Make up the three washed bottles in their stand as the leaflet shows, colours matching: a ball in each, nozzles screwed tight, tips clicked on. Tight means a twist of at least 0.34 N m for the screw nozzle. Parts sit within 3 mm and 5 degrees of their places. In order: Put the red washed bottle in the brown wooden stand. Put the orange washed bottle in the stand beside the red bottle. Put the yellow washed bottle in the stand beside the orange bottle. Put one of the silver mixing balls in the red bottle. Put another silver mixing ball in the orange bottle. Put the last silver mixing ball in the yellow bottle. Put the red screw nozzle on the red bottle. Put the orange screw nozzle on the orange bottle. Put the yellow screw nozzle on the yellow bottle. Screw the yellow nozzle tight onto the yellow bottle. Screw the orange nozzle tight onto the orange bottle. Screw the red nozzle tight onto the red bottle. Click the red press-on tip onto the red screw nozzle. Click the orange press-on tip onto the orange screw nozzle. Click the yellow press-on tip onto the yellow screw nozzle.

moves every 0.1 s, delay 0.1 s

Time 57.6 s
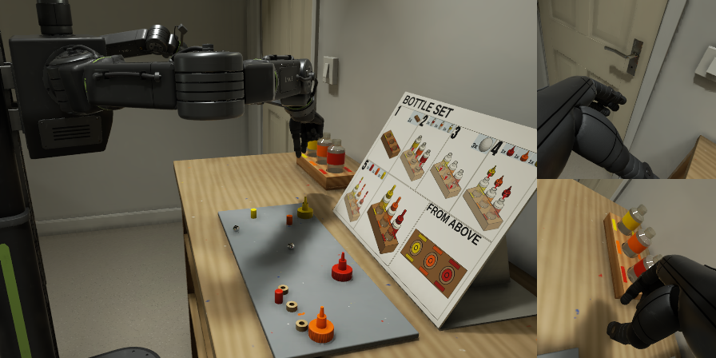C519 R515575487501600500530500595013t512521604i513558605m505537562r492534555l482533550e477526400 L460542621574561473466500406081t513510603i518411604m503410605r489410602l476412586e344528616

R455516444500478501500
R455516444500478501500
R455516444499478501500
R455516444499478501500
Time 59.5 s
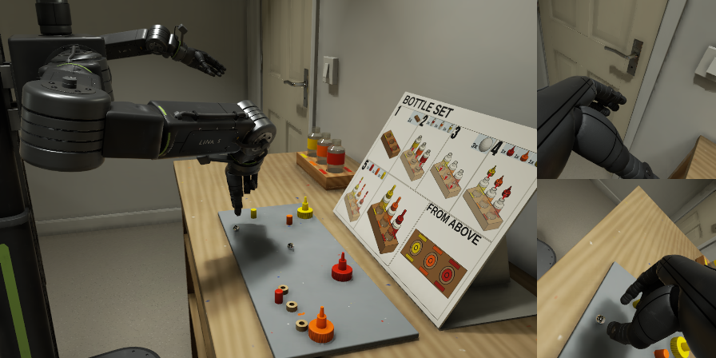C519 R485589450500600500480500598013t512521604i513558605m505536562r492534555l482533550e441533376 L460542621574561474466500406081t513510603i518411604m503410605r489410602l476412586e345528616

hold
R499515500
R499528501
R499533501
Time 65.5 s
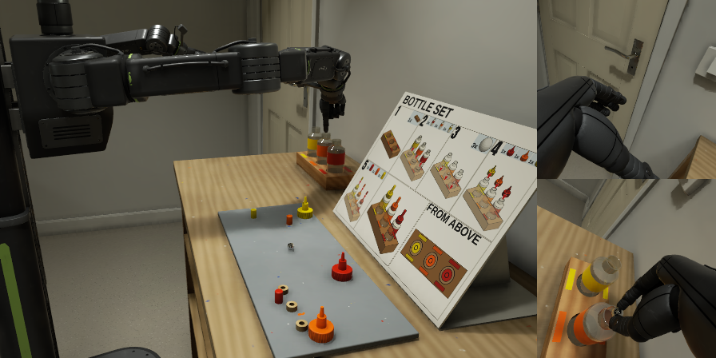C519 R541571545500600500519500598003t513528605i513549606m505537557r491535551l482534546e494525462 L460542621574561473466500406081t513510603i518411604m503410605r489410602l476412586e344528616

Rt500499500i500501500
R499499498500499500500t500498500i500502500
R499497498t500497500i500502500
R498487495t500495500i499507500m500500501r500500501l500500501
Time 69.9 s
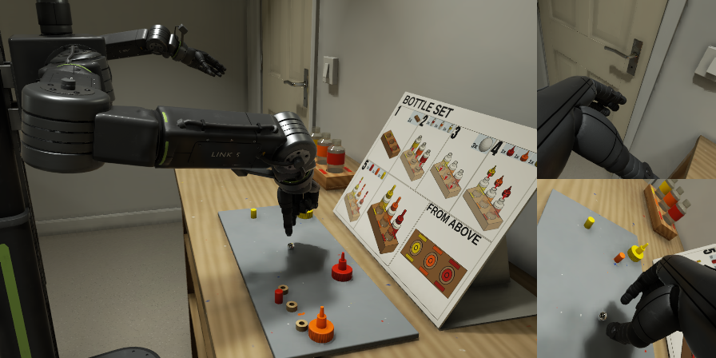C519 R510589427500600501530499595014t512520605i513558605m506536562r491534555l482533550e437533375 L460542621574561474466500406081t513510603i518411604m503410605r489410602l476412586e345528616

R495495466500525500500
R495495466499525501500
R495495466499524500500
R494494466500524500500
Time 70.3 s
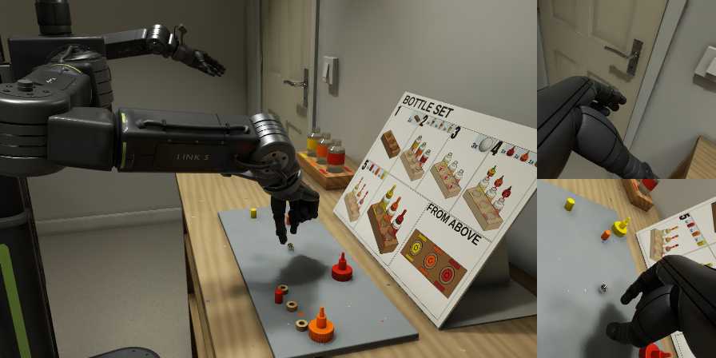C519 R509587414500600500558500582014t512520605i513558605m506536562r491534555l482533550e428533373 L460542621574561474466500406081t513510603i518411604m503410605r489410602l476412586e345528616

R494494466500525500500e473498498
R494494466500525500500e475499499
R495495466499525500500
R495496467499524500500
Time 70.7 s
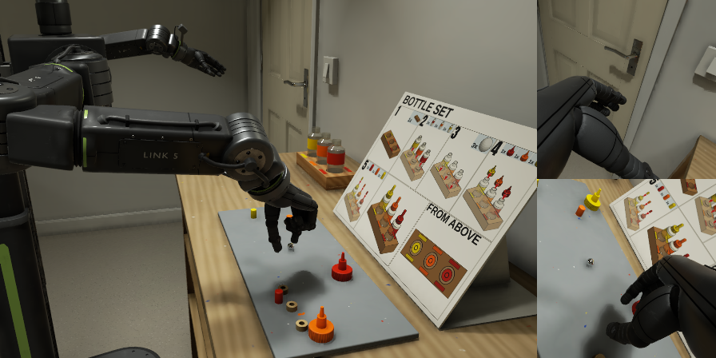C519 R508586404500600500576500565014t512520605i513558605m506536562r491534555l482533550e419532372 L460542621574561474466500406081t513510603i518411604m503410605r489410602l476412586e345528616

R496502473500520500500
R496507480500515500500
R497508488500509500500
R498505494
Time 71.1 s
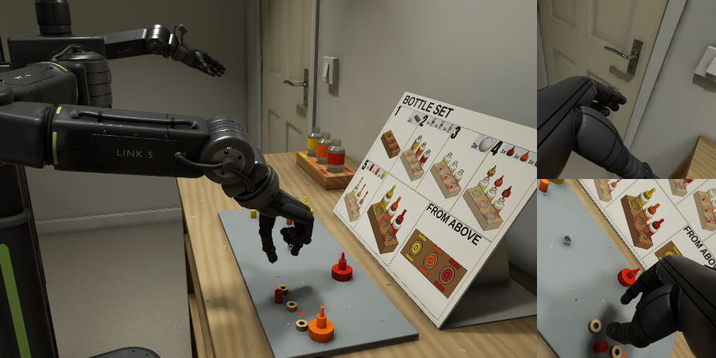C519 R506587395500600500589500545014t512520605i513558605m506536562r491534555l482533550e415531373 L460542621574561474466500406081t513510603i518411604m503410605r489410602l476412586e345528616

hold
hold
hold
R501499511500499500500
R503498523500498500500
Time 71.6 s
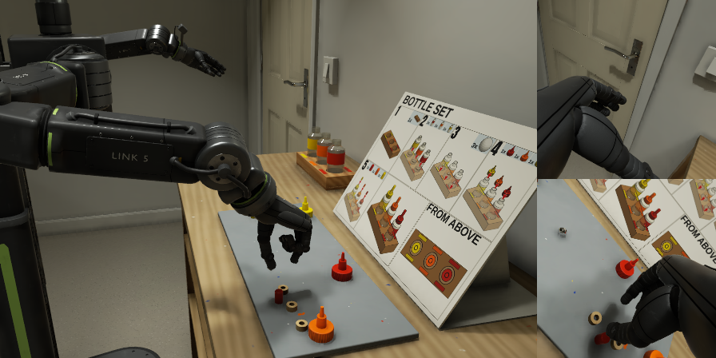C519 R506588395500600500590500544014t512520605i513558605m506536562r491534555l482533550e415530373 L460542621574561474466500406081t513510603i518411604m503410605r489410602l476412586e345528616

R505498538500496500500
R507497549500495500500e521498499
R507497555500494500500e525500500
R508497558500494499500
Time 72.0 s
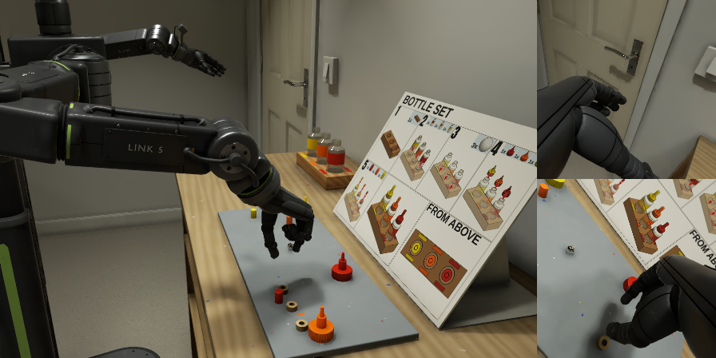C519 R508587407499600500588501548014t512520605i513558605m506536562r491534555l482533550e421529372 L460542621574561474466500406081t513510603i518411604m503410605r489410602l476412586e345528616

R507497557500494499500
R507498554500494499500
R504504541
R502509527501497500500
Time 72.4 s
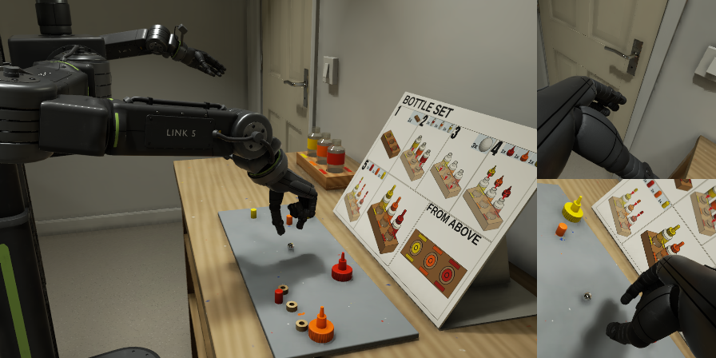C519 R511586426500600499584500554014t512520605i513558605m506536562r491534555l482533550e431529374 L460542621574561474466500406081t513510603i518411604m503410605r489410602l476412586e345528616

R501509513
R500505505
hold
hold
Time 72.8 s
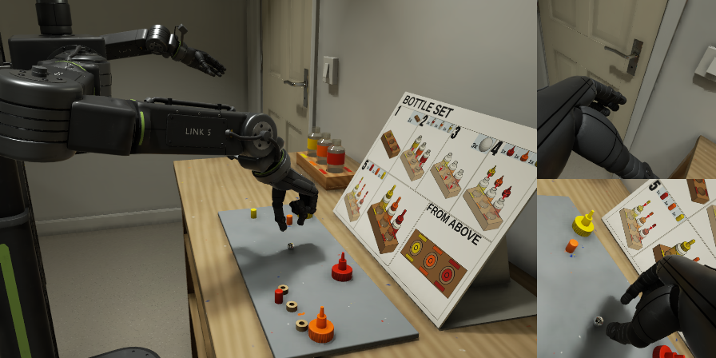C519 R512589431500600500583500555014t512520605i513558605m506536562r491534555l482533550e434529374 L460542621574561474466500406081t513510603i518411604m503410605r489410602l476412586e345528616

hold
R497497510500497500500
R494495521500494500500
R491493533500491500500
R490493539500490500500
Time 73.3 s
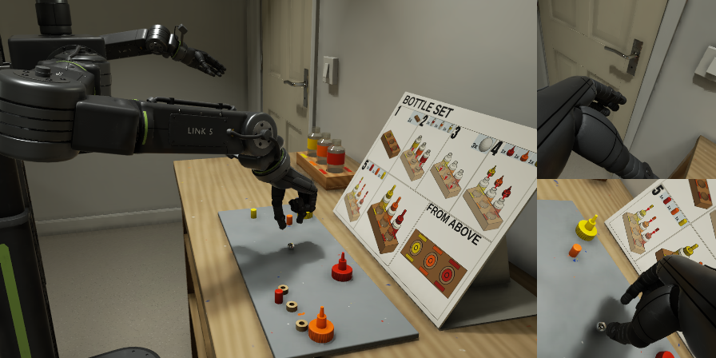C519 R510588436500600500580500560014t512520605i513558605m506536562r491534555l482533550e437529375 L460542621574561474466500406081t513510603i518411604m503410605r489410602l476412586e345528616

R491499534500492500500
R493505524500494500500
R496506512
hold
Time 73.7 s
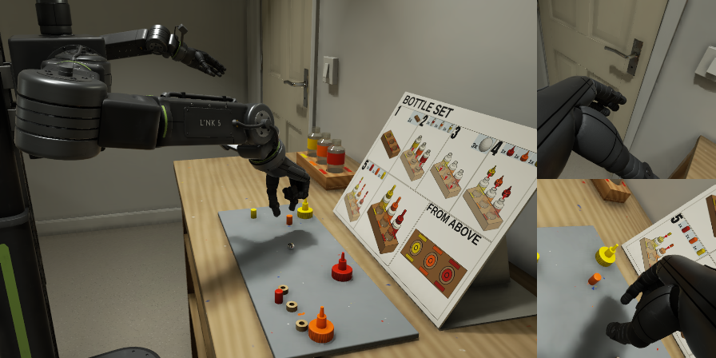C519 R508589446500600499575501566014t512520605i513558605m506536562r491534555l482533550e442529376 L460542621574561474466500406081t513510603i518411604m503410605r489410602l476412586e345528616

hold
R499500500
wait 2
R501498488
R503496476e484501494
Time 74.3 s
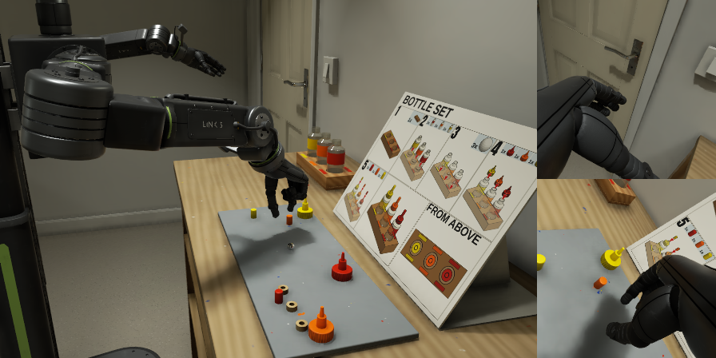C519 R508589445500600500575500566014t512520605i513558605m506536562r491534555l482533550e442529376 L460542621574561474466500406081t513510603i518411604m503410605r489410602l476412586e345528616

R506493462e477501493
R507493457e477501494
R506499462501500500500e483500496
R504506473e490500498
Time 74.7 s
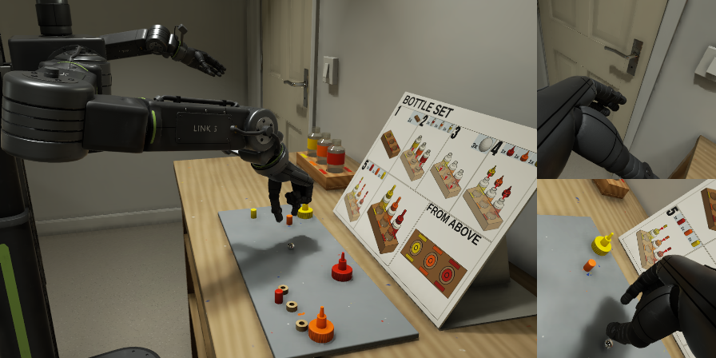C519 R510587434500600500575500566014t512520605i513558605m506536562r491534555l482533550e435530374 L460542621574561474466500406081t513510603i518411604m503410605r489410602l476412586e345528616

R502507485
hold
hold
hold
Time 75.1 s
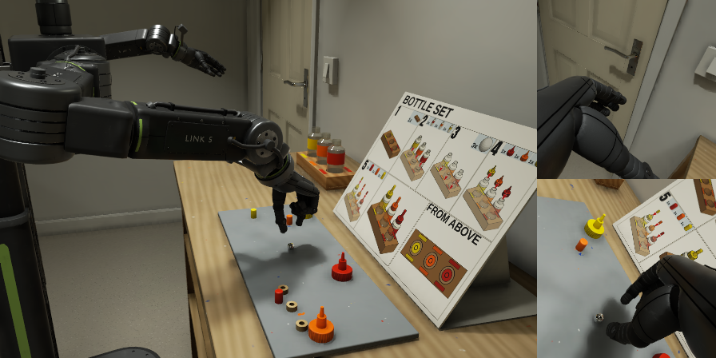C519 R511589429500600501575500566014t512520605i513558605m506536562r491534555l482533550e434530374 L460542621574561474466500406081t513510603i518411604m503410605r489410602l476412586e345528616

hold
R500506502499501499500
R500513505
R500519505
R500522503
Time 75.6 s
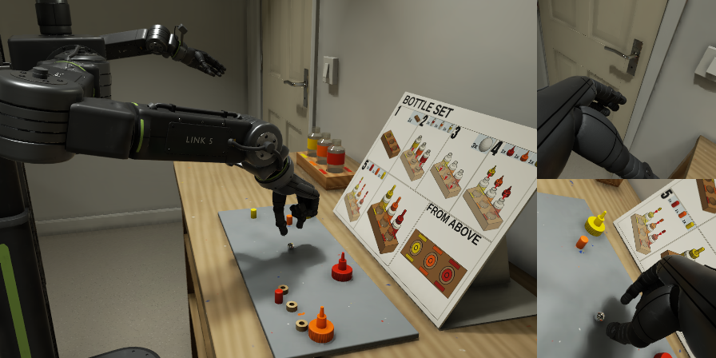C519 R511592430500600500576500565014t512520605i513558605m506536562r491534555l482533550e435530374 L460542621574561474466500406081t513510603i518411604m503410605r489410602l476412586e345528616

R499522501
R499520500
R498513500
hold
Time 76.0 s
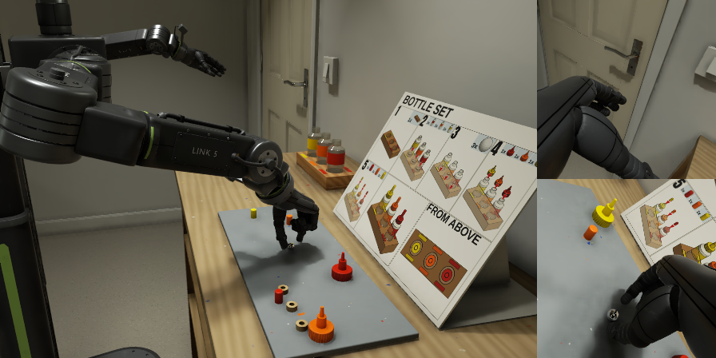C519 R512599431501600500576500565014t512520605i513558605m506536562r491534555l482533550e438530375 L460542621574561474466500406081t513510603i518411604m503410605r489410602l476412586e345528616

R499502499
hold
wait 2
Rt500506500i500495500
hold
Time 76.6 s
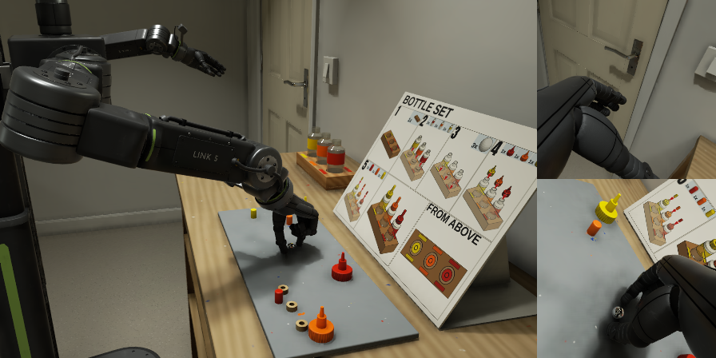C519 R511600431500600500576500565013t513521605i513557605m506536562r491534555l482533550e438530375 L460542621574561474466500406081t513510603i518411604m503410605r489410602l476412586e345528616

Ri500495500
Rt500507499i500495500
Rt500507499i500495500
Rt500507499i501495500
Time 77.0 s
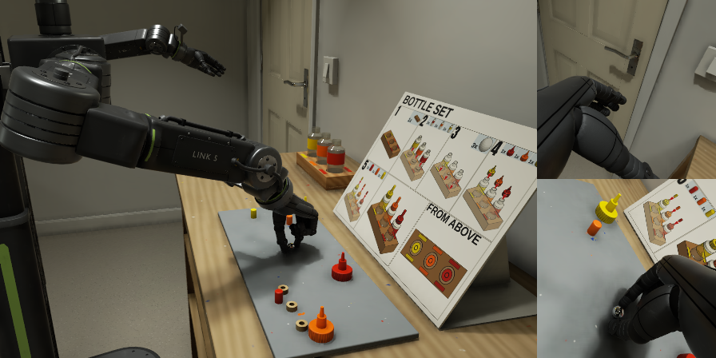C519 R511600430500600499576500565006t512526605i513551605m506536562r491534555l482533550e438530375 L460542621574561474466500406081t513510603i518411604m503410605r489410602l476412586e345528616

Rt500503500
Rt501504498i501495498m500500499
Rt501506498i501494498m500500497r500500498l501500498
Rt501508498i501492498
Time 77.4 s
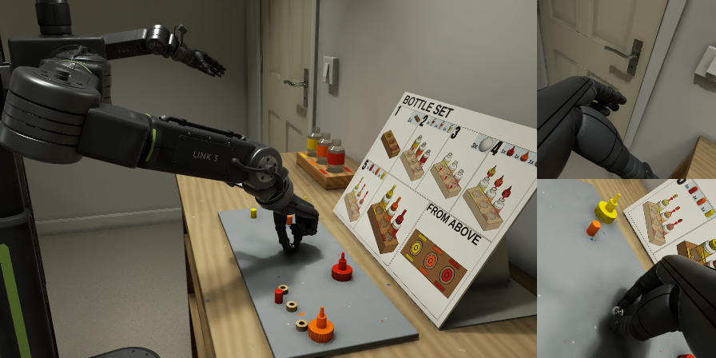C519 R512600431501600500576500565003t513528605i513550605m506536562r491534555l482533550e438530375 L460542621574561474466500406081t513510603i518411604m503410605r489410602l476412586e345528616

R499493501i501493498m500500497r500500497
R499480502m500500497l500500498
R502471514t500506498i501494498r500500498
R505469532i501495498r500501498
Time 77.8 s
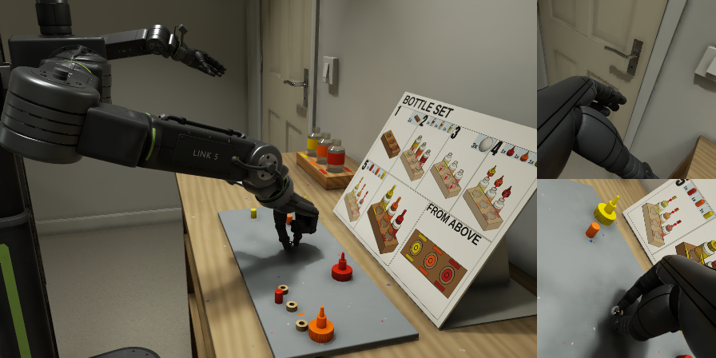C519 R512597431501600500576500565002t513528605i513549606m506537558r492534552l482533547e437529375 L460542621574561474466500406081t513510603i518411604m503410605r489410602l476412586e345528616

R508474549l500501499
R511479560t501505499
R512482565
R512484567
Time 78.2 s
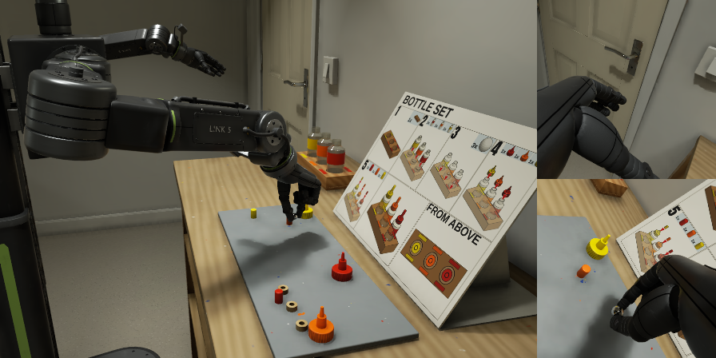C519 R515588450500600499576500565002t513528605i514549605m506536557r492535551l482534546e449530379 L460542621574561474466500406081t513510603i518411604m503410605r489410602l476412586e345528616

R511484567
R511485567e555501536
R511485567e554498540
R512485567e552496546
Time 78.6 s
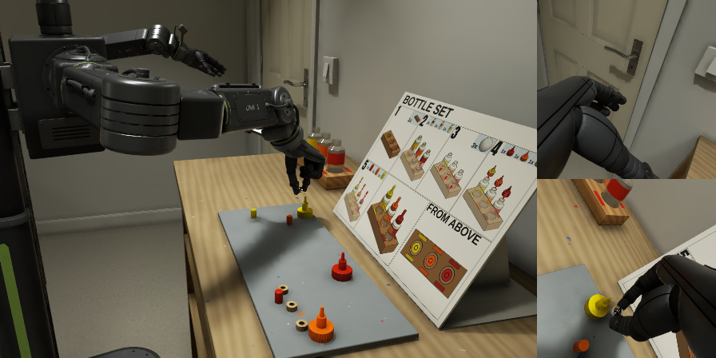C519 R519584469500600499576501565002t513528605i514549605m506536557r492535551l482534546e467531390 L460542621574561474466500406081t513510603i518411604m503410605r489410602l476412586e345528616

R512485567e548495549
R512485567
R511485567
R511484567t501507498i501494499
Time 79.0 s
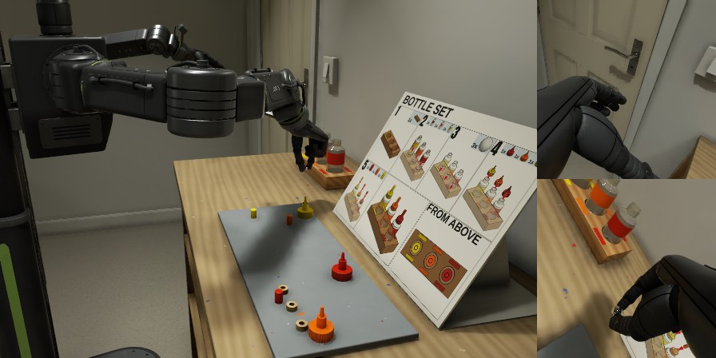C519 R524578494500600499576501565002t513528605i514549605m506536557r492535551l482534546e483529407 L460542621574561474466500406081t513510603i518411604m503410605r489410602l476412586e345528616

R511484566t501508498
R511485566i501493498m500501499r500500499e526492563
R511485566t501507498
R512485566
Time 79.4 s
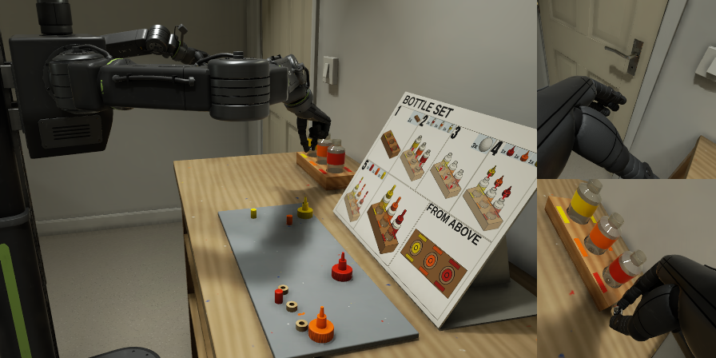C519 R527574514500600499576501565002t513529605i514549606m506537557r492535550l482534546e492527428 L460542621574561474467500406081t513510603i518411604m503410605r489410602l476412586e344528616

R512485566
R512485566
R511485566
R512485566
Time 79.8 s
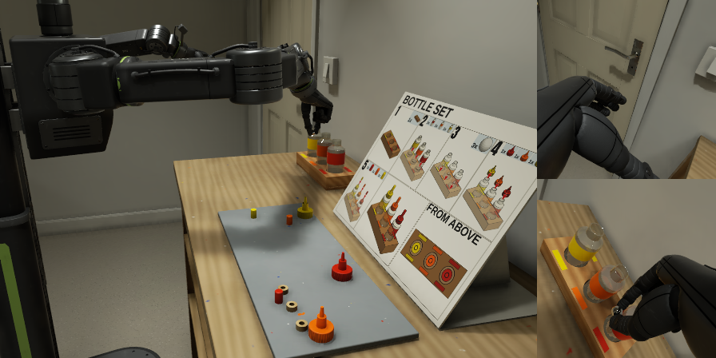C519 R531569536500600499576501565002t513529605i514549606m506537556r492534550l482534546e495525451 L460542621574561474467500406081t513510603i518411604m503410605r489410602l476412586e344528616

R511489564e490496571
R511495560e485499570
R509506546
R506517527
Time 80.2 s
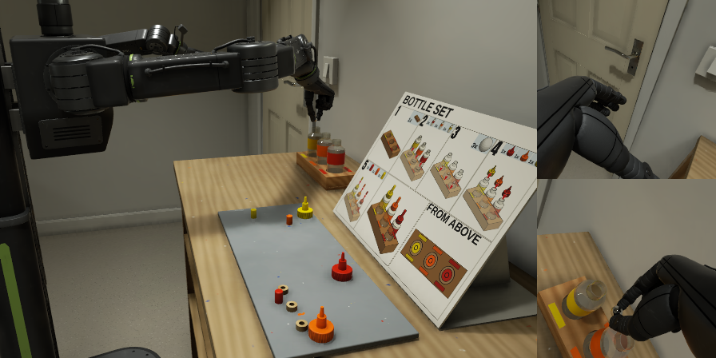C519 R535566558500600499576501565002t513529605i514549606m506537556r492534550l482534546e491524473 L460542621574561474467500406081t513510603i518411604m503410605r489410602l476412586e344528616

R503521511
R502516501
Rt501506498i501494498
Rt501505498i500495498
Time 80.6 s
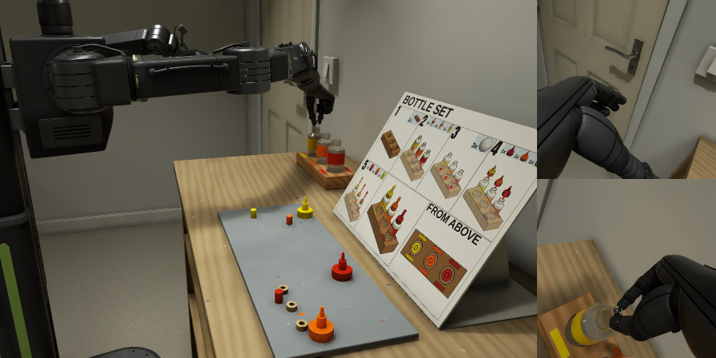C519 R536572563501600499576500565002t513528605i514549606m506537556r492534550l482534546e490528477 L460542621574561474466500406081t513510603i518411604m503410605r489410602l476412586e344528616

hold
Rm500499501
Ri501495499r500500501
hold
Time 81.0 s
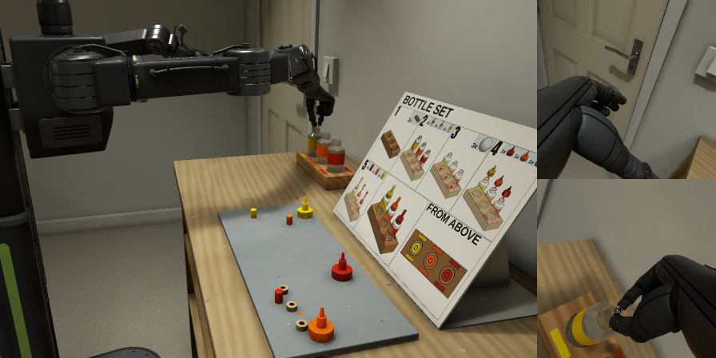C519 R536572563501600499576500565002t513528604i513549605m506537557r492534550l482534546e490528477 L460542621574561473466500406081t513510603i518411604m503410605r489410602l476412586e344528616

R499499497
hold
hold
hold
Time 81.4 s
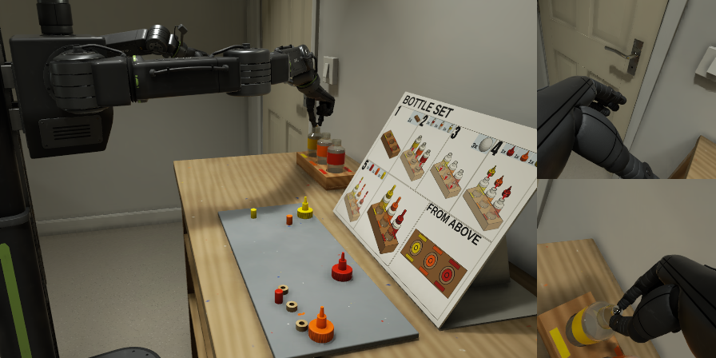C519 R536572563501600499576500565002t513528604i513550606m506536557r492534551l482534546e490528477 L460542621574561473466500406081t513510603i518411604m503410605r489410602l476412586e344528616

R500499498t500504500i500496499
Rt500501500i500498500
R500499498500499500500t500499500i500501500
R499499498i500501500
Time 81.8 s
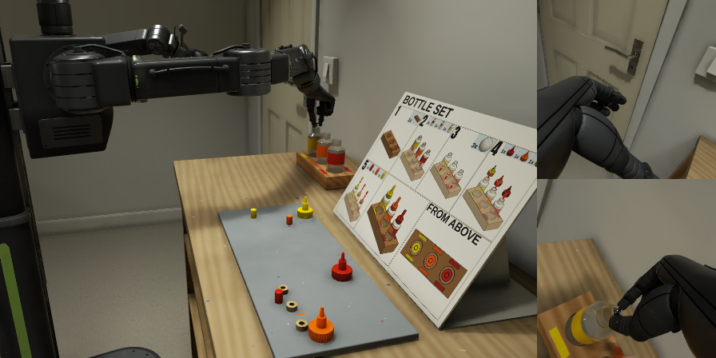C519 R537572562501600499575500566003t513527605i513550606m506536557r492534551l482534546e490528477 L460542621574561473466500406081t513510603i518411604m503410605r489410602l476412586e344528616

Rt500498500i500502500
R499497498t500498500i500503500
R499486495t500494500i500507500m500500501r500500501l500500501
R499476488t500489500i500511499m500500502r500500502l500499502
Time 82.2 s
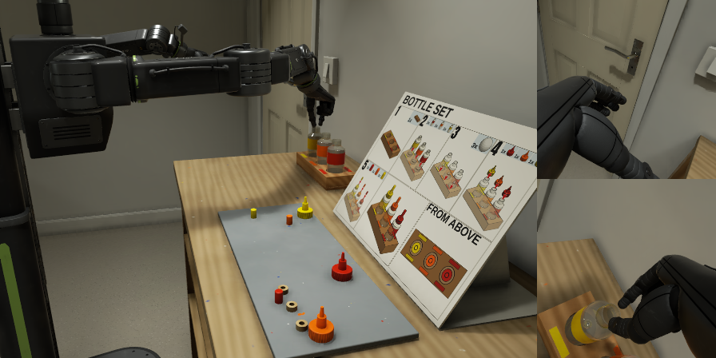C519 R536571562501600499575500566008t513525605i513554606m506536557r492534551l482534546e490527476 L460542621574561473466500406081t513510603i518411604m503410605r489410602l476412586e344528616

R498479470t500486500i500514499m500500504r500499502l501499502
R498489450t500490500r500499502l501499502e513493449
R497499436m499500503r500500502l501499502e512497433
R497505429r500500502e509501431
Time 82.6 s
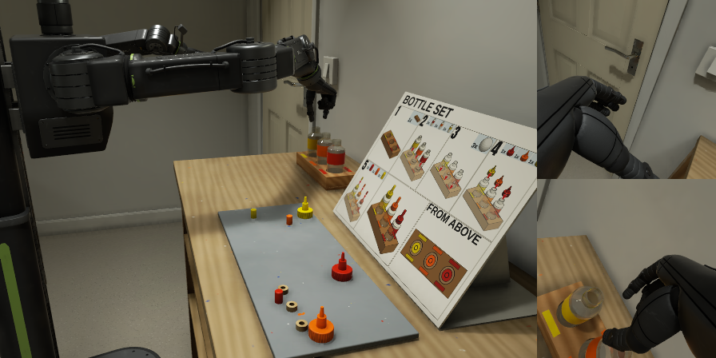C519 R536566550502600500575499566028t513512605i513567605m505536561r492534554l482533549e494524462 L460542621574561473466500406081t513510603i518411604m503410605r489410602l476412586e344528616

R496507428m500500501l500500501e503504429
R496508428r500500501e498503432
R496508429
R496508428
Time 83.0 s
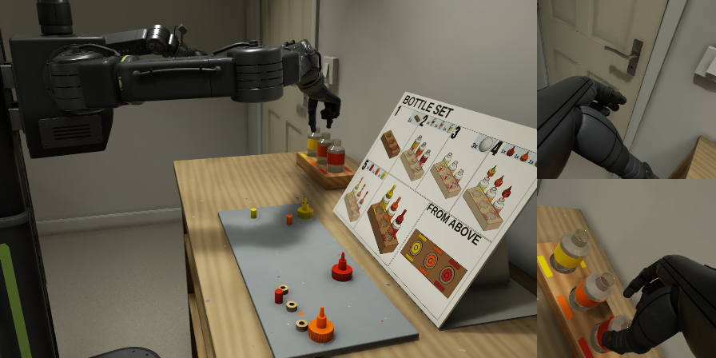C519 R535569526502600500575499566029t513511605i513568605m505536562r492534555l482533550e494525438 L460542621574561473466500406081t513510603i518411604m503410605r489410602l476412586e344528616

R497509428
R497509428
R496509428
R496508428500500501500
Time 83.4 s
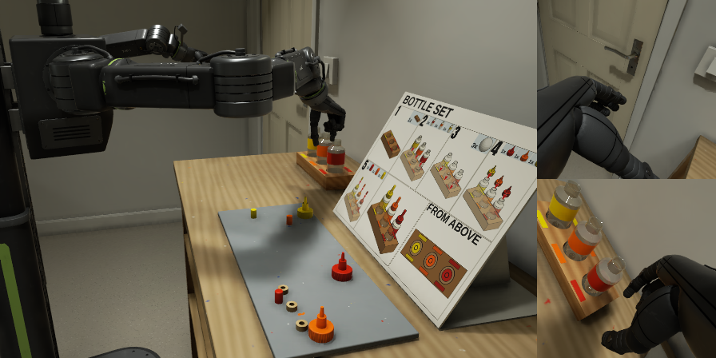C519 R534572500501600500575499566029t513511605i513568605m505536562r492534555l482533550e488528417 L460542621574561473466500406081t513510603i518411604m503410605r489410602l476412586e344528616

R496508428e468503447
R496508428e465501450
R497508428
R497509429
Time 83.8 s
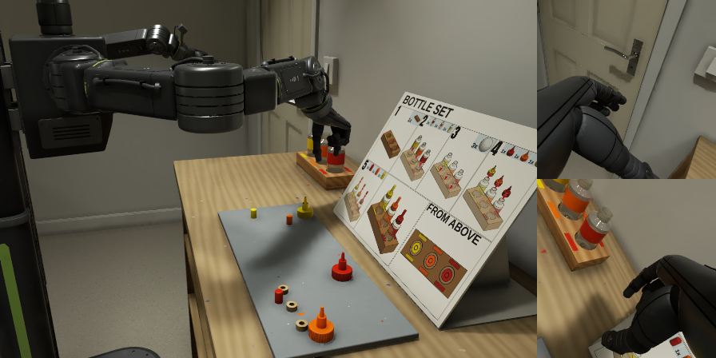C519 R534574480501600500575499566029t513511605i513568605m505536562r492534555l482533550e477529400 L460542621574561473466500406081t513510603i518411604m503410605r489410602l476412586e344528616

R496509429
R496508429
R496508429
R497508429
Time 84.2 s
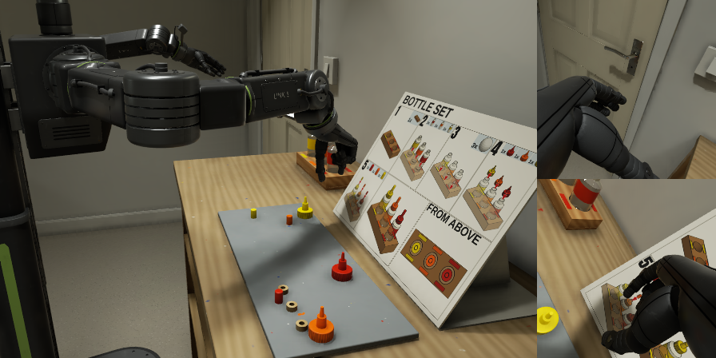C519 R533577456501600500575499566029t513511605i513568605m505536562r492534555l482533550e463530387 L460542621574561473466500406081t513510603i518411604m503410605r489410602l476412586e345528616

R497508430
R497507430
R496507430
R496507430
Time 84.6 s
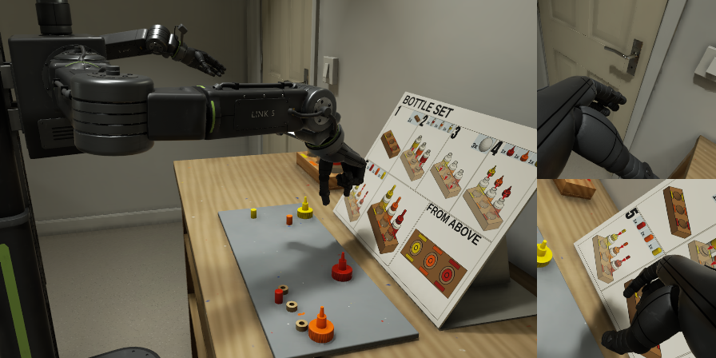C519 R532580433501600500575499566029t513511605i513568605m505536562r492534555l482533550e451530380 L460542621574561473466500406081t513510603i518411604m503410605r489410602l476412586e345528616

R496508431500500501500e476502490
R497508434e481504493 Le501502500
R497511448
R498514465
